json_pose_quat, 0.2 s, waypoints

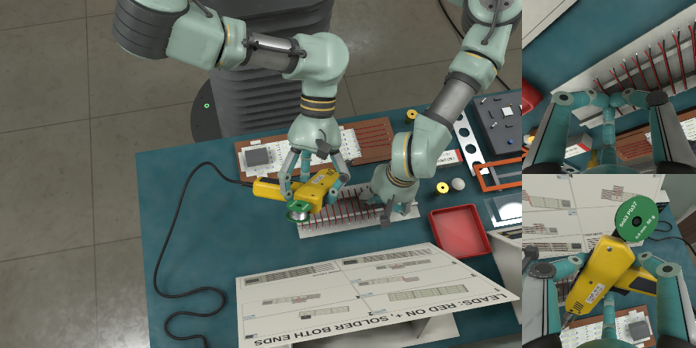R 591 -5 174, 67 -19 -72, -51 -82 -26, 63, tips 0 -42 146, 33 19 146, -34 20 146. L 584 178 12, 0 0 -100, -1 -100 0, 0, tips 0 9 132, 7 -4 132, -6 -4 132. Base. Camera 859 -129 951, -38 5 -92, 18 98 -2
{"right": {"position": [0.591, -0.005, 0.174], "rotation": [0.021, -0.876, 0.303, -0.375], "gripper": 0.063, "thumb": [0.000, -0.042, 0.146], "index": [0.033, 0.019, 0.146], "middle": [-0.034, 0.020, 0.146]}, "left": {"position": [0.584, 0.178, 0.012], "rotation": [0.001, 1.000, -0.006, -0.001], "gripper": 0.000, "thumb": [0.000, 0.009, 0.132], "index": [0.007, -0.004, 0.132], "middle": [-0.006, -0.004, 0.132]}, "base": [0.000, 0.000, 0.000]}

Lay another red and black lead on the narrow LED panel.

{"right": {"position": [0.591, -0.004, 0.175], "rotation": [0.021, -0.876, 0.302, -0.375], "gripper": 0.049, "thumb": [0.001, -0.012, 0.137], "index": [0.005, -0.010, 0.129], "middle": [-0.018, 0.009, 0.140]}, "left": {"position": [0.580, 0.179, 0.026], "rotation": [0.001, 0.997, -0.081, -0.001], "thumb": [0.000, 0.006, 0.130], "index": [0.003, -0.001, 0.129], "middle": [-0.002, -0.001, 0.129]}}
